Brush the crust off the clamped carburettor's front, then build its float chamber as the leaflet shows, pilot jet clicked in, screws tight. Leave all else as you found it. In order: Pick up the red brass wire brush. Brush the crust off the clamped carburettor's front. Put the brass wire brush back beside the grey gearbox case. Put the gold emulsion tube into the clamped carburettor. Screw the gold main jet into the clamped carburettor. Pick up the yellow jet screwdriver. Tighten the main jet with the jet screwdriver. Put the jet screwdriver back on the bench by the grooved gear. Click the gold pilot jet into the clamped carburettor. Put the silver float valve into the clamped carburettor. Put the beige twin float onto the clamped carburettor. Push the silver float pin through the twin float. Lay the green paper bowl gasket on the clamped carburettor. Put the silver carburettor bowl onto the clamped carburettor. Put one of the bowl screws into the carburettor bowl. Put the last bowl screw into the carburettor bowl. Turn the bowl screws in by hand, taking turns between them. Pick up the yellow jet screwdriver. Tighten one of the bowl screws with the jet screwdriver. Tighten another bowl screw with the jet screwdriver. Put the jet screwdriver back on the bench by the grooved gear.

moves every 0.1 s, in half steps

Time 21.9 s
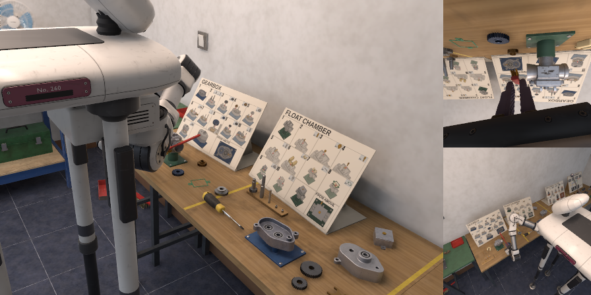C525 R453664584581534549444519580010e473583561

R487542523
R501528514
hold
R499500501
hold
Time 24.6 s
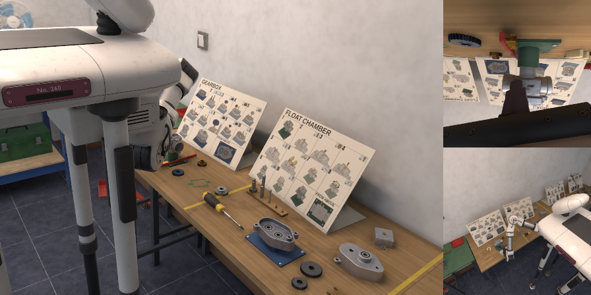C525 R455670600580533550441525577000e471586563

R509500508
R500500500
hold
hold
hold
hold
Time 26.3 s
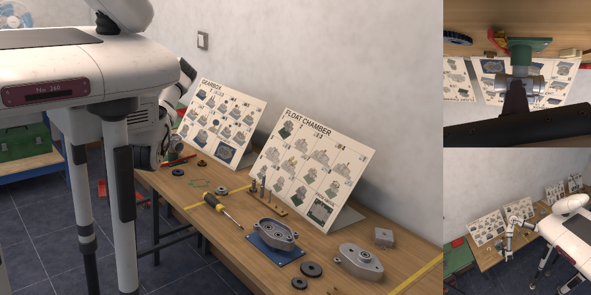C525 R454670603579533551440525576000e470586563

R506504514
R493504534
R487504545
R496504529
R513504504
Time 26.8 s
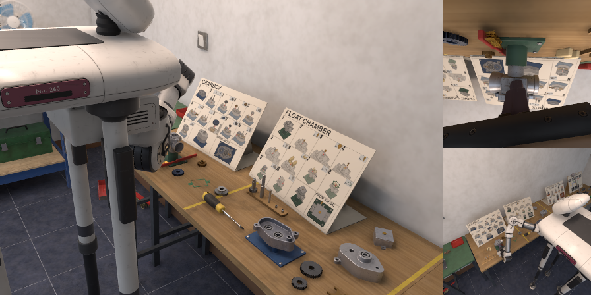C525 R452670605581533549442526577000e468588564

R529504483
R535502473
R525502487
R503502514
R490504534
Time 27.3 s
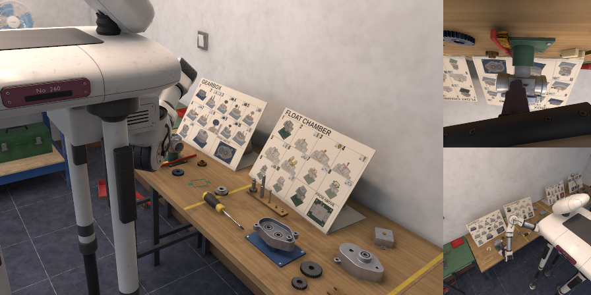C525 R454670603580533550442526577000e470586563

R482504543
R496504526
R514502499
R530502479
R535502470
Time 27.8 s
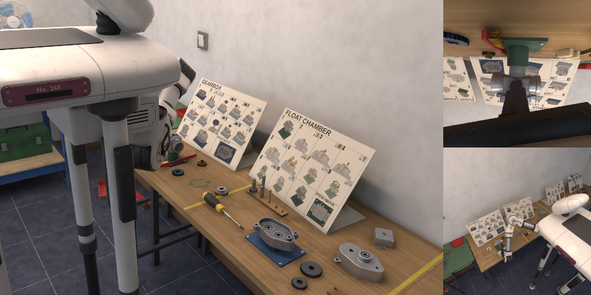C525 R453670604580533551441526576000e469587563

R524502489
R505502515
R492502536
R484502545
R494502530
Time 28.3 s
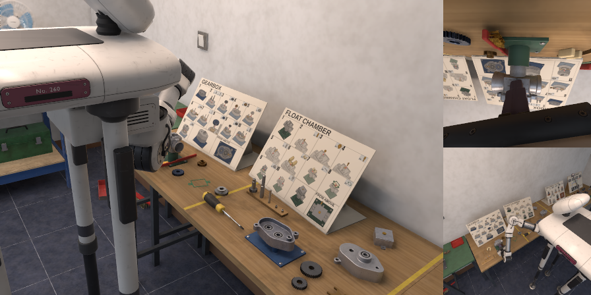C525 R452670605581533548443526578000e468588564

R513504504
R527504482
R534504471
R524502489
R505502515
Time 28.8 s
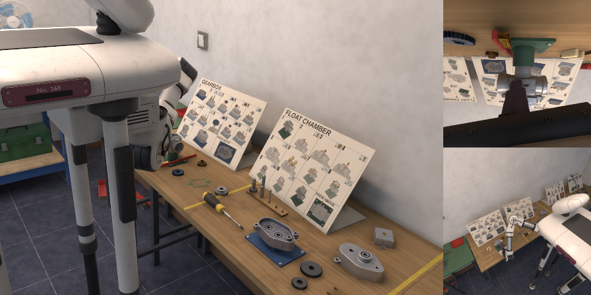C525 R454670602579533551440526576000e470586563

R489502536
R482502543
R493502529
R513502504
R529502480
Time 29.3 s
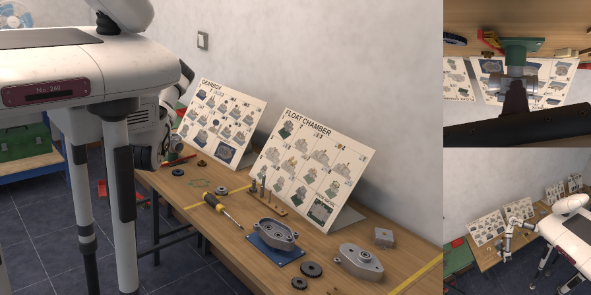C525 R452670605580533550441526577000e468587564

R535502470
R522502488
R503502514
R489504536
R481504545
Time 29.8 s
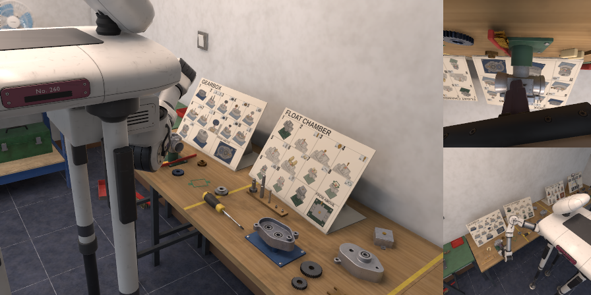C525 R453670604581533549442526577000e469587563

R494502530
R513502504
R529502483
R535502473
R525502487
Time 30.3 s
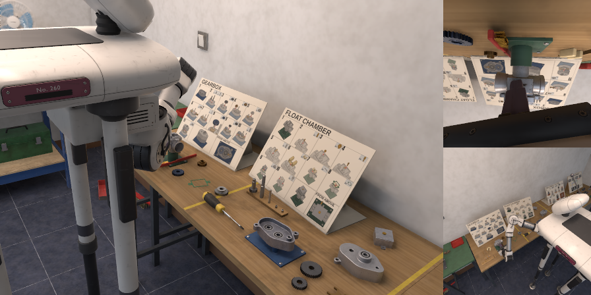C525 R453670603579533551440526576000e470586563

R503502514
R492504533
R485504543
R496504529
R513504504
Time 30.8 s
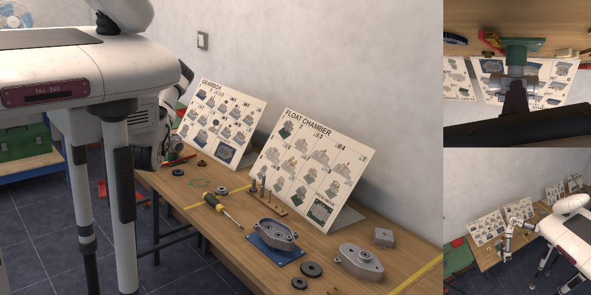C525 R452670605581533549442526577000e468588564

R527502482
R535502473
R524502489
R503502514
R492502533
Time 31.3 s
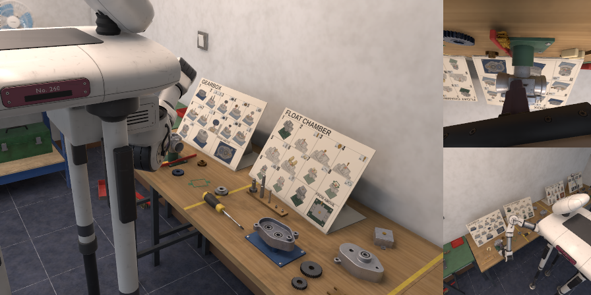C525 R454670603580533550442526577000e470586563

R485502543
R496502529
R512502505
R529504483
R535504473
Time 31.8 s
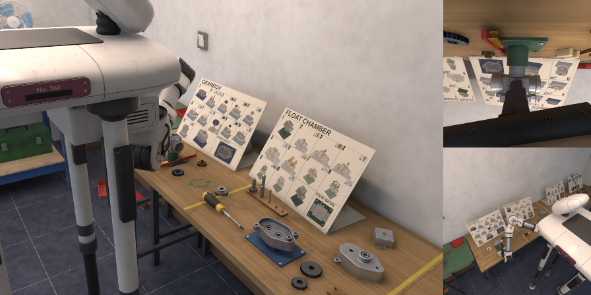C525 R453670604580533551441526576000e469586563

R525504487
R503502514
R489502533
R482502543
R496502526
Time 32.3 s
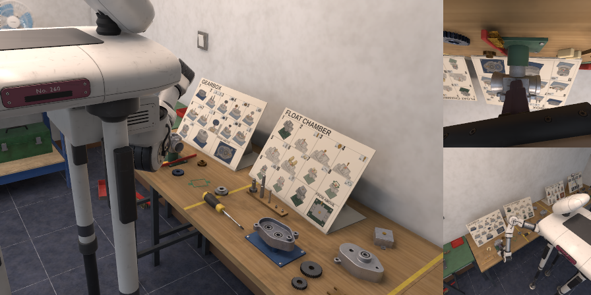C525 R452670605581533549443526577000e468587564

R514504502
R529504480
R534504471
R522502488
R503502514
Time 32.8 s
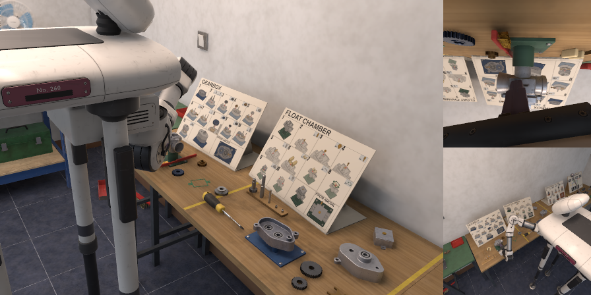C525 R454670602580533551441526576000e470586563

R490502534
R484502545
R496502529
R514502502
R530502482
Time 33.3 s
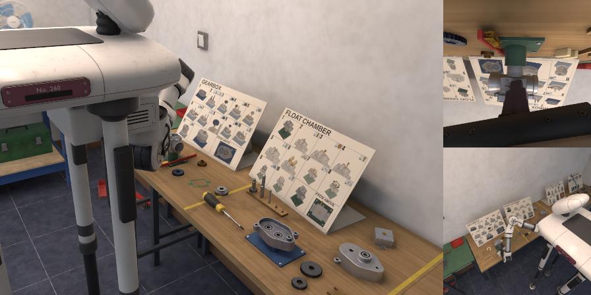C525 R452670605580533550441526577000e468587564

R537502468
R533502473
hold
hold
hold
R498504487
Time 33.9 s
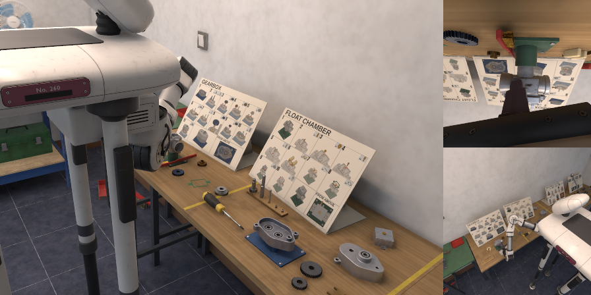C525 R455670601579533551440526576000e471585563

R494506473499506499500
R494504459
R502500450
R507500450
R509500460
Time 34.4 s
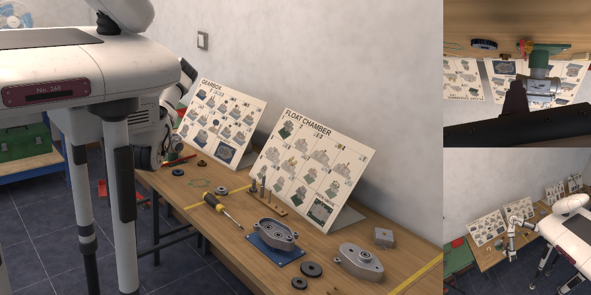C525 R455670593581533549442526577000e471586563

R507500477
hold
hold
hold
R489494498495502514538
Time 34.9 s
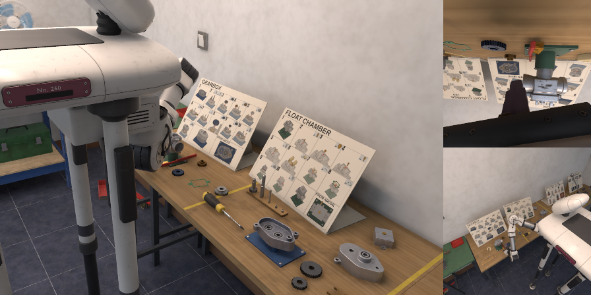C525 R456670588581533549442526577000e471586563

R480492495490504532500
R479502500484506550500
R483520506479508565500e604486460
R482530514475510572500e635526455
R481534512474512573500e635550452
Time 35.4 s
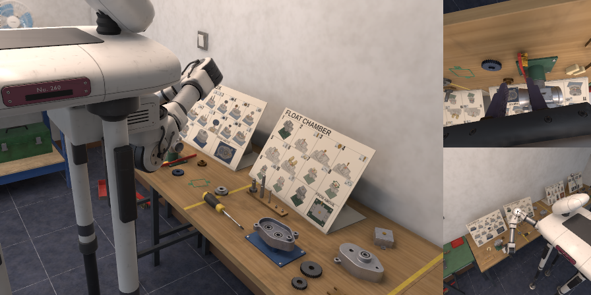C525 R450673589556575535439509578038e491583555

R482536511475512566500e615556453
R483530509479510556500
R489520506486506533500
R494508503495502514500
hold
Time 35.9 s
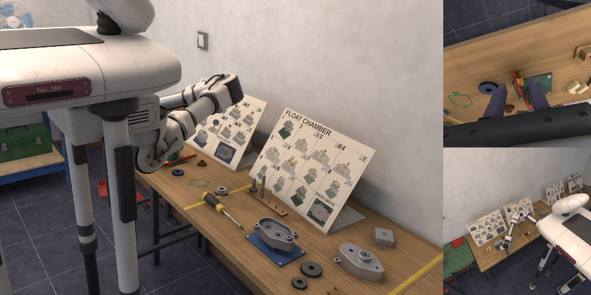C525 R448678591531593522442500582038e509593547

hold
hold
R509520505500500500494
R517538510
R520548513
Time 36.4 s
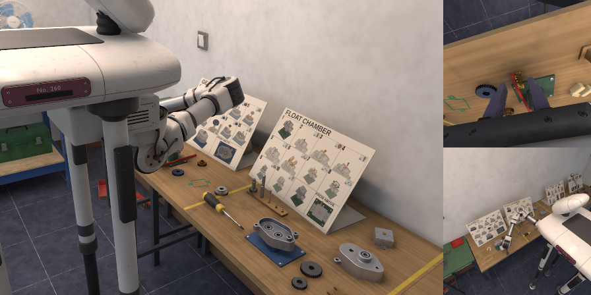C525 R449682592530593522442500582038e510595547

R516542512
R509526505
R503508503500500500500
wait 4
R500500500500500500495
hold
hold
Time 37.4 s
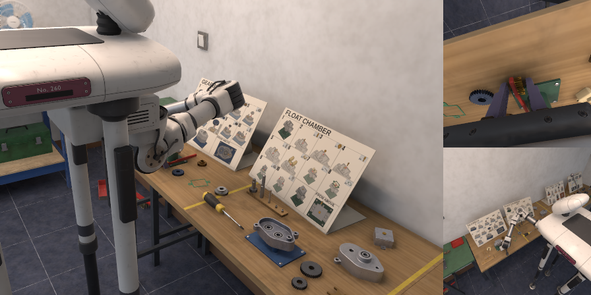C525 R451688594530593522442500582032e510598548

hold
R500500500500500500495
R500500500500500500495
R500500500500500500495
R500500500500500500495
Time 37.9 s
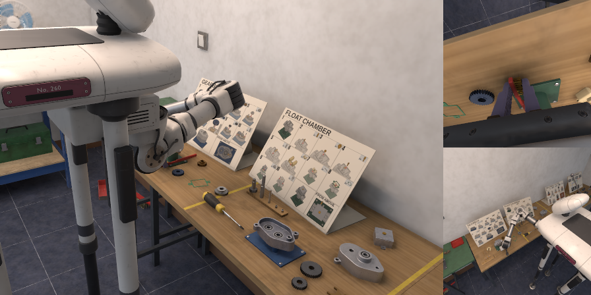C525 R451688594530593522442500582019e510598548

R500500500500500500495
hold
R500500500500500500495
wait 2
R480492490500506500500
R457484479500512500500
R431484472500518500500
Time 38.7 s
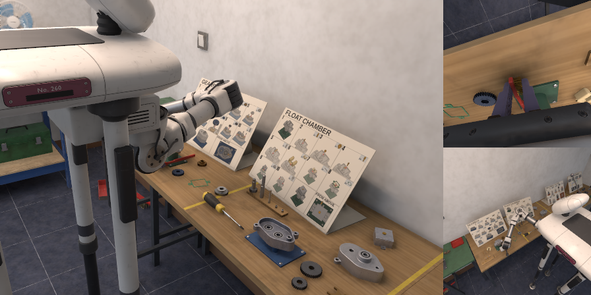C525 R449687592531593521444500583018e508598550

R418490477500528500500
R417498503500548500500
R421500531500564500500
R429502552500572500500
R432502560500572500500
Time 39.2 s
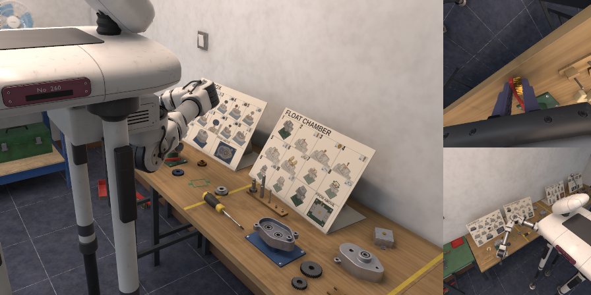C525 R429685593536593507479500598018e488603562

R431504564500564500500
R430504566501556499500
R428506564503546500500
R429506563503540500500
R439506555501532501500
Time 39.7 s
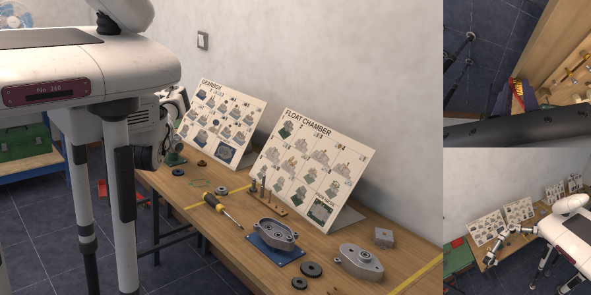C525 R412686609536593488530501595018e463612569

R453504543501526501500
R474502525503514500500
hold
hold
hold
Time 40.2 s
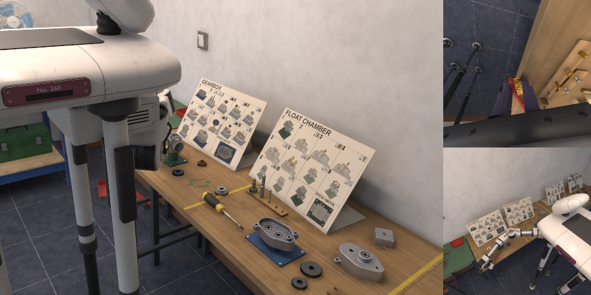C525 R404687616533593484544500590018e453614569

hold
hold
R500504500
R500508500
R500512500
R500512500
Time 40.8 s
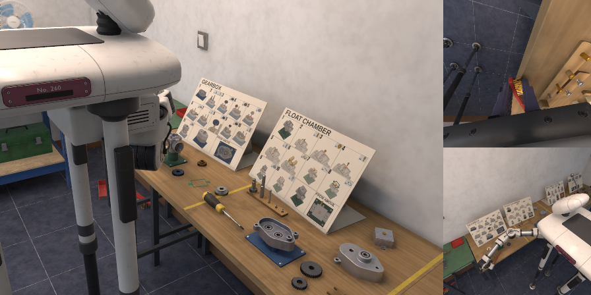C525 R404688616533593484544500590018e452615569

hold
R500500500
hold
hold
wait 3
R500500500500500500510
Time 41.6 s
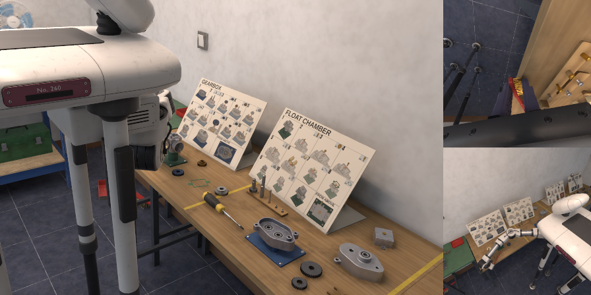C525 R404688616533593484544500590018e452615569

hold
hold
hold
hold
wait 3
R492476500
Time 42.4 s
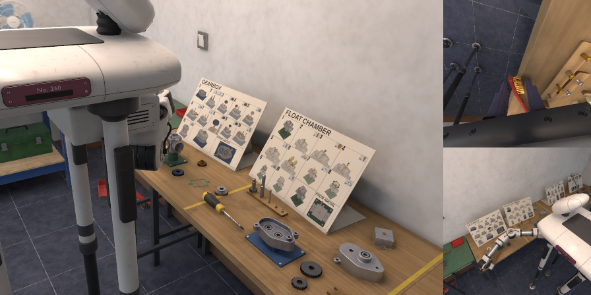C525 R404688616533593484544500590028e452615569

R483456501503500500500
R483462501527494497500
R493486499552486493500
R501500493566480493500
R499502489569478492500
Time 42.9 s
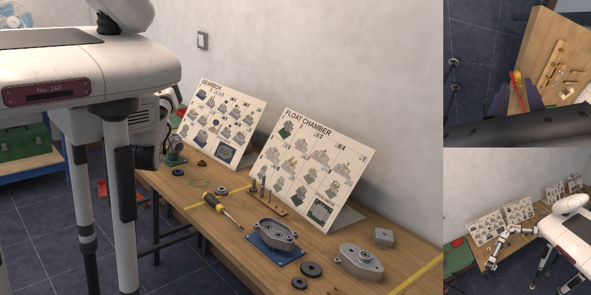C525 R401682615537591520535466588028e458605568

R498502487570478491500
R496502486570478491500
R496500483572478492500
R496498480572480492500
R496496480570480491500
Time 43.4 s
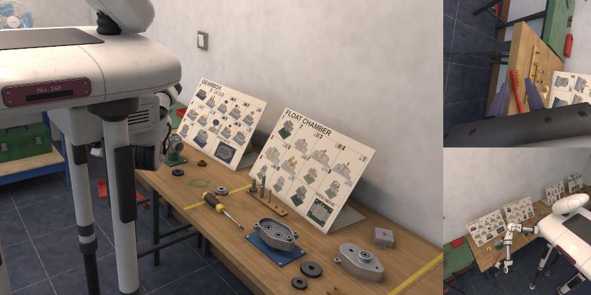C525 R401683612535562570518422560028e457598567

R495494482570480491500
R494496483569478492500
R494500486565480494500
R500518497542488495500
R503532508
